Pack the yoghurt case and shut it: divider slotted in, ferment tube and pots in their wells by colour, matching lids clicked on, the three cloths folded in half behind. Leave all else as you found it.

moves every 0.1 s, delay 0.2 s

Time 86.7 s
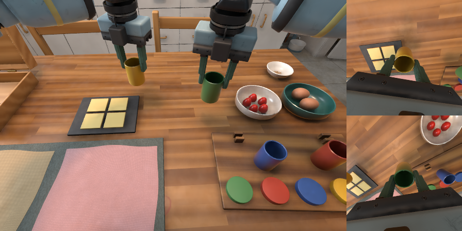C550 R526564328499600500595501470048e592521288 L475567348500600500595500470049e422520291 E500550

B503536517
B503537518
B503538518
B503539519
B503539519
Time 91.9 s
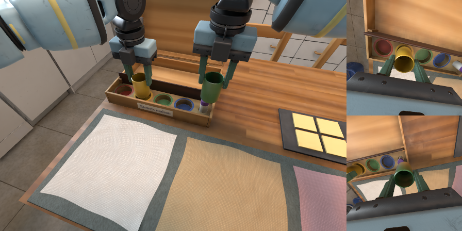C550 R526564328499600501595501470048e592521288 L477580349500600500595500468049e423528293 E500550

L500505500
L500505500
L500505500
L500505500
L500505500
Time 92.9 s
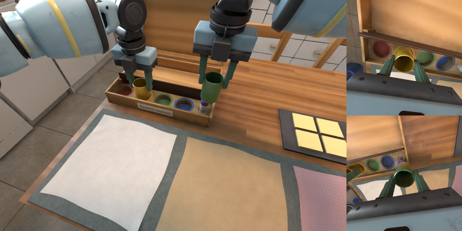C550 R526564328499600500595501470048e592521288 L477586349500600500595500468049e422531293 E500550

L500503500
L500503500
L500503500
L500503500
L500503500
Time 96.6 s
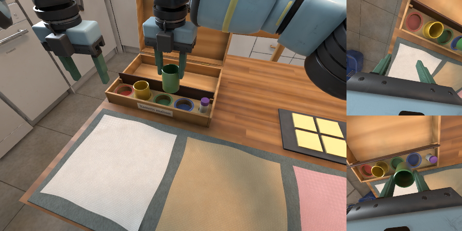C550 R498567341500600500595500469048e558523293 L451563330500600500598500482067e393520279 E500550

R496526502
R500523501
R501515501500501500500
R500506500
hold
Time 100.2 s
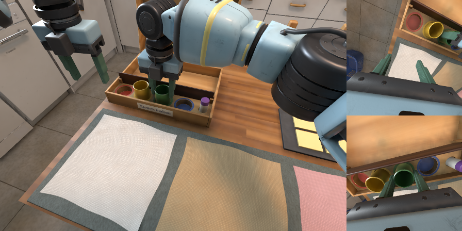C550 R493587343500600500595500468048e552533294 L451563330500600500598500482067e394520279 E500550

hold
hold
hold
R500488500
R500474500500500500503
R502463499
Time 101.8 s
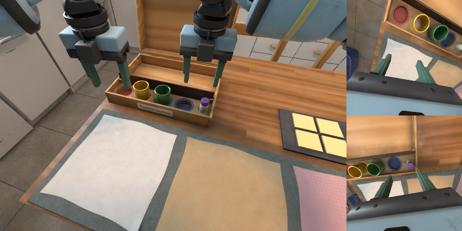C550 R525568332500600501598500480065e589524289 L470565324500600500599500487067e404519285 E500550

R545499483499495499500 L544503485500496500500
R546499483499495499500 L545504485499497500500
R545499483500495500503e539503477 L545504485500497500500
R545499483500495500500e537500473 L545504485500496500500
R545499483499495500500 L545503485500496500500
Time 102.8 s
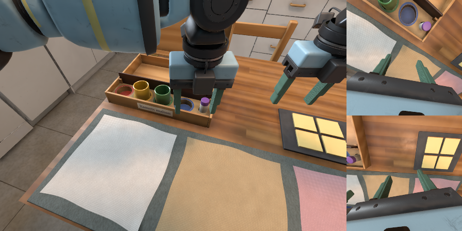C550 R574566313500600500600500500068e630528262 L519569307500600500600500501067e443516291 E500550

R543499484499495500500 L542503486500497500500
R533499488500496500500 L528502491501498499500
R521500492500498499500 L510501497501499499500
R510500496500499499500
hold
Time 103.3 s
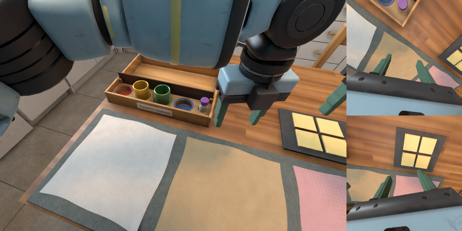C550 R594566305500600500600500507068e639531247 L536570301500600500600500507067e459517289 E500550

hold
hold
hold
B500498499
B500496498
R501500500 B499493497
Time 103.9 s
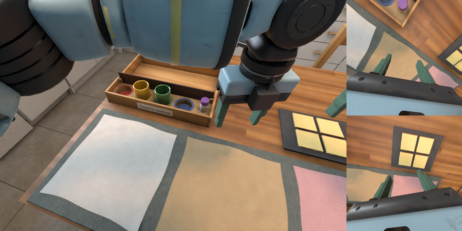C550 R595566305500600500600500508068e640531246 L536570301500600500600500506067e460517289 E500550

B499491496
B498489495
B498487495
B498484494
B498482492
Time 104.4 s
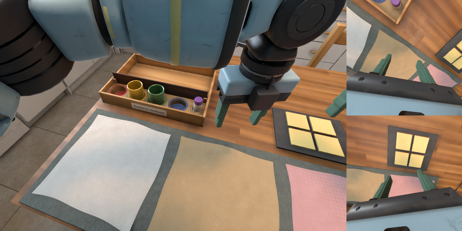C550 R595565305500600500600500508068e641531245 L536570301500600500600500506067e460517289 E500550

B498481491
B498479491
B497477491
B497475489
B497473488
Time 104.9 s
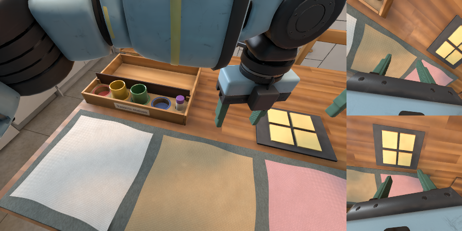C550 R595565305500600500600500508068e642531245 L536570301500600500600500506067e461517289 E500550

B496472488
B496470487
B496468486
B496467486
B496466486
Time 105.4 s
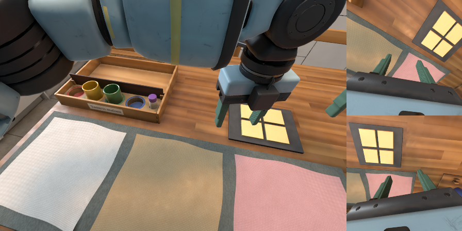C550 R595565305500600500600500508068e642531245 L536570301500600500600500506067e462517289 E500550

B495465485
B495464484
B495463484
B495462484
B495462484
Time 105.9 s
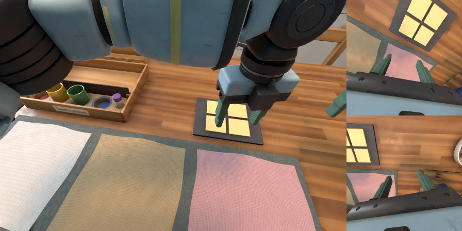C550 R595565305500600500600500508068e643531245 L536570301500600500600500506067e462517289 E500550

B495461483
B495460482
B495460483
B495460483
B495460483
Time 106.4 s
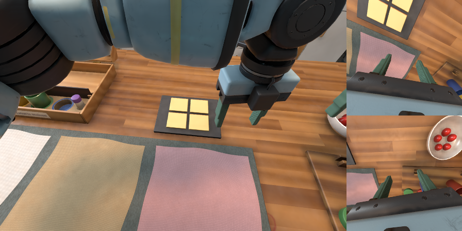C550 R595565305500600500600500508068e643531245 L536570301500600500600500506067e462517289 E500550

B495460483
B495460483
B494460483
B494461483
B495462483
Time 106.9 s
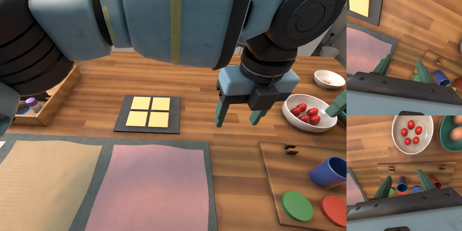C550 R595565305500600500600500508068e642531244 L536570301500600500600500506067e462517289 E500550

B496463483
B496463484
B495464485
B495465485
B496467486
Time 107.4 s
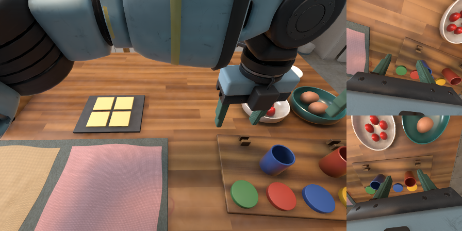C550 R595565305500600500600500508068e642531244 L536570301500600500600500506067e462517289 E500550

B496468486
B496469487
B496471487
B496472488
B497474489
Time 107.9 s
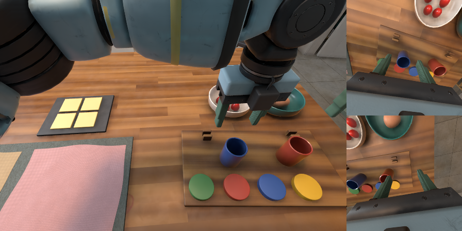C550 R595565305500600500600500508068e642531245 L536570301500600500600500506067e461517289 E500550

B497476490
B497477490
B498479491
B498481492
B498483493
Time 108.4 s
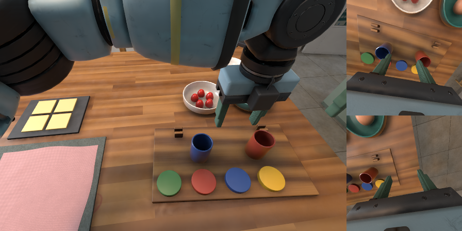C550 R595565305500600500600500508068e641531245 L536570301500600500600500506067e461517289 E500550

B498485493
B498488494
B499490496
B499492497
B499494497
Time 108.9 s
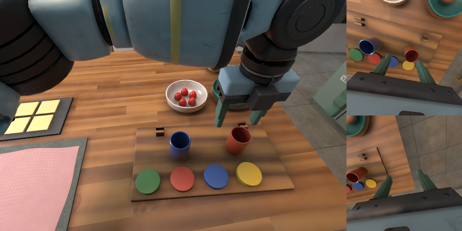C550 R595566305500600500600500508068e640531246 L536570301500600500600500507067e460517289 E500550

B500496498
hold
hold
hold
hold
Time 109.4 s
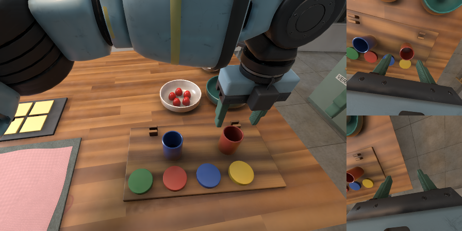C550 R595566305500600500600500508068e640531246 L536570301500600500600500506067e459517289 E500550

hold
hold
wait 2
Le500511503
Le499516504
L500503500e502516504
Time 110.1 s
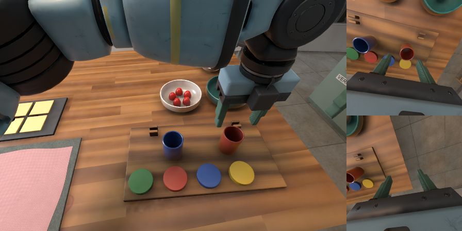C550 R595565305500600500600500508068e640531246 L536570301500600500600500506067e459517289 E500550

L502506500
L504510500
L505514500
L505515500
L504511500
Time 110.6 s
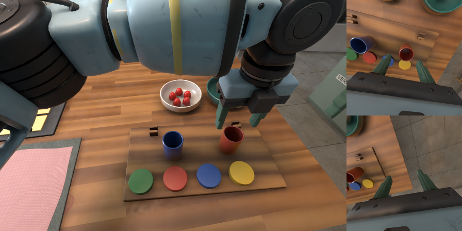C550 R595566305500600500600500508068e640531246 L537573301500600500600500507067e461525291 E500550

L503506500500499500500
hold
L500501500
hold
hold
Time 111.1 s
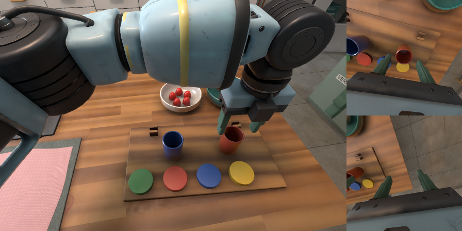C550 R595566305500600500600500508068e640531246 L539578301500600500600500507067e462527291 E500550

L500505500
L500510500
L500515500
L500518500499501500500
L499515500
L499510500
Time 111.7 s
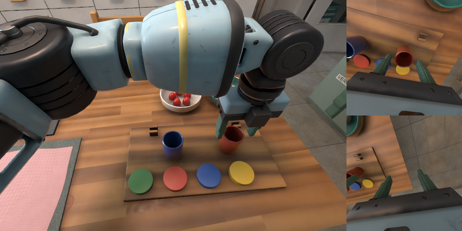C550 R595566305500600500600500508068e640531246 L539584301500600500600500507067e462530291 E500550

hold
hold
hold
L501500500500500500460
L500500500500500500460
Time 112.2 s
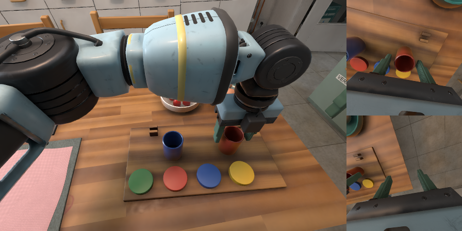C550 R595566305500600500600500508068e640531246 L539586301500600499600500507067e461532291 E500550

L500500500500500500460
L500500500500500501460
L500500500500500500490
L500500500500500500490
L500500500500500500490
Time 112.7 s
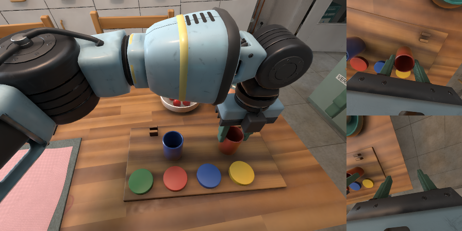C550 R595566305500600500600500508068e640531246 L539586301500600499600500507048e462532291 E500550

L500500500
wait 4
L498489502
L495477505e495484499
L489468511
L483465516
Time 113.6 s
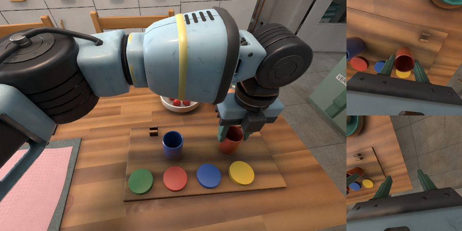C550 R595566305500600500600500508068e640531246 L538583302500600499600500507048e461529291 E500550

L476470519500500500500
R498500500 L470477519500501500500
R488500499 L464487518500502500500
R476500498 L459494518500503500500
R465500498 L456499519500504500500e462499503
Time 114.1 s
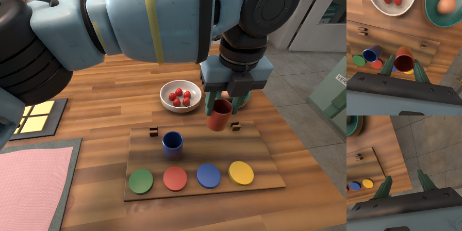C550 R594566305500600500600500508068e639531247 L526569311500600500600500506048e449523293 E500550

R457500497 L457500518500504500500
R454500496 L457499517500503500500
R454501497 L456499518500503500500
R454501497 L456499518500503500500
R454501496 L457500517500504501500
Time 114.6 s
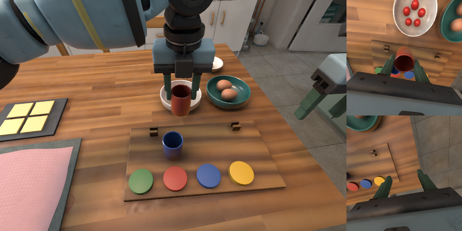C550 R573566303501600500600499508068e631530260 L502568321500600500600500499048e428524293 E500550

R454501496e474490527 L457500518500504501500e471500494
R455501497 L457499518500503500500e472500493
R454500497 L456499518500503500500e471501491
R454500497 L456499518500503500500e474501491
R455500497 L457499518501503500500
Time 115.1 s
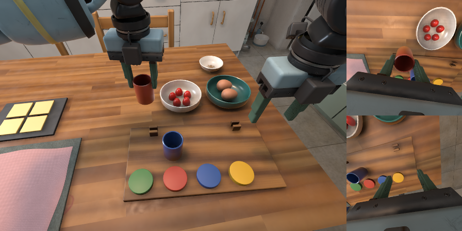C550 R550566302501600500600499508068e620526272 L481567330500600500600500493048e415525290 E500550

R454501497 L457499518501503500500
R454501496 L457500518500504500500
R454501496 L457500517500504500500
R454500497e461492514 L456500517500503500500
R455501497 L458499517501503500500
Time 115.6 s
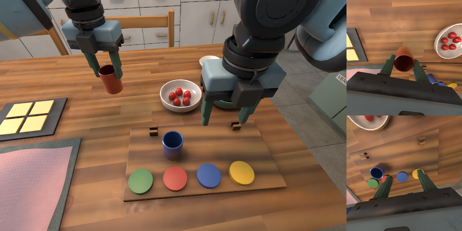C550 R522566299501600500600499508068e595522287 L455567341500600500599500485048e401527285 E500550

R461507497 L468499514
R469514497 L479499509500502501500
R483517499 L490500504500501501500
R495517500
R500511500500499501500
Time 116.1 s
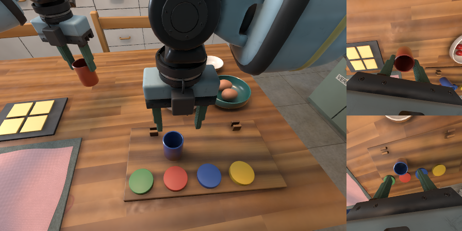C550 R502571298501600500600499508068e578523292 L437567348500600500598500481048e397528283 E500550

L501499500
hold
hold
hold
R500505500
R500510500
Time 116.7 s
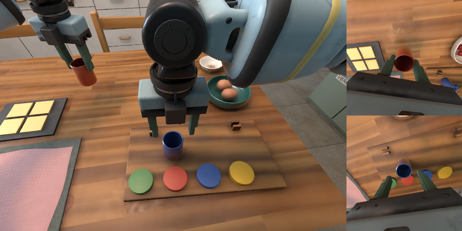C550 R501574298500600500600500509068e578525292 L437567348500600500598500481048e397528283 E500550

R500514500
R500517500
R500519500
R500518500
R500514499e498504501
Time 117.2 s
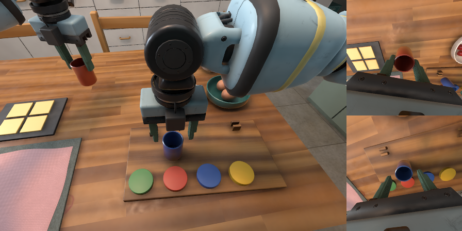C550 R501581298500600500600500508068e578529293 L437567348500600500598500481048e397528283 E500550

R499509500 Le500497500
hold
R500500500
hold
hold
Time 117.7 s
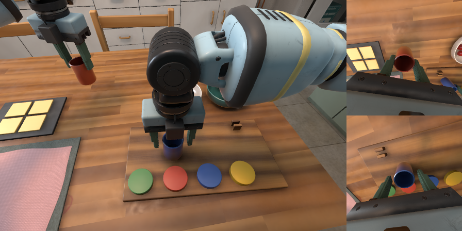C550 R501586298500600500600500509068e578530293 L437566348500600500598500481048e397526283 E500550

R500500500500501500460
R500500500500501500460
R500500500500500500460
R500500500500500500460
R500500500500500500490
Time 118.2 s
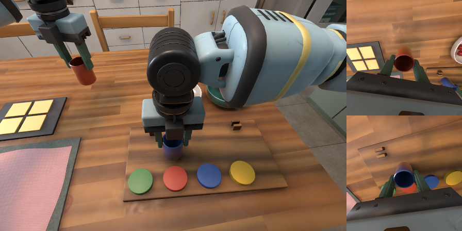C550 R501586298500600500600500508049e578530293 L437566348500600500598500481048e397526283 E500550

R500500500500500500490
R500500500500500500490
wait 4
R500489500
R500477500
R500468502
R498466506
R495473518500503499500
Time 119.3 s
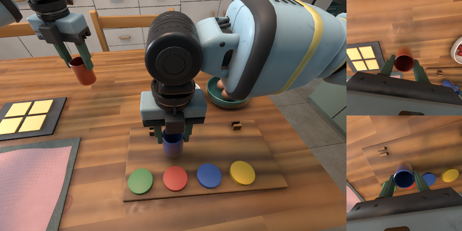C550 R501579298500600500600500508049e578527292 L437566348500600500598500481048e397526283 E500550

R492483530500506499500e488491500
R491490538500508500500e483494501
R490492540501508500500e481497501
R490493541501508500500e477497501
R490493541501508500500e475496500
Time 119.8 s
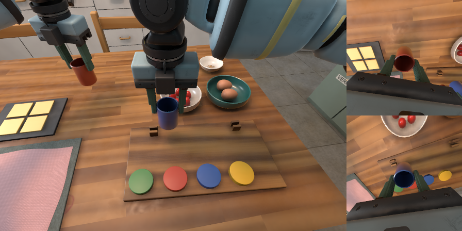C550 R498569312500600499600499498049e573522292 L437567348500600500598500481048e397526283 E500550

R490492541501508500500
R491493540501508500500
R493495531501506501500
R495496521501504500500
R498498510501502500500
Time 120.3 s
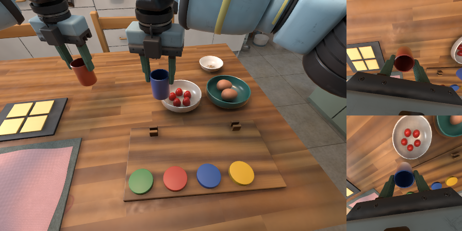C550 R493565334500600500599499484049e558521292 L437567348500600500598500481048e397526283 E500550

hold
R500500500
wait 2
B500501500
B500503501
B500506502
